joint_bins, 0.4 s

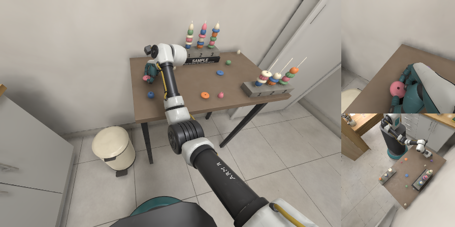R joints 72 -8 66 18 -83 12, 754 -53 2, -5 46 -88, 99 12 0, 21, tips 17 21 107, 17 71 108, 6 44 70, -10 40 62, -21 40 56. Torso joints 138. Base. Head -14 37. Camera 208 -23 409, 59 -20 -79, -24 -97 7

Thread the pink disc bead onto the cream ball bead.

119 149 164 131 107 150 17 128 126 129 127 130 129 128 128 126 128 128 127 128 128 126 128 128 128 128 128 128
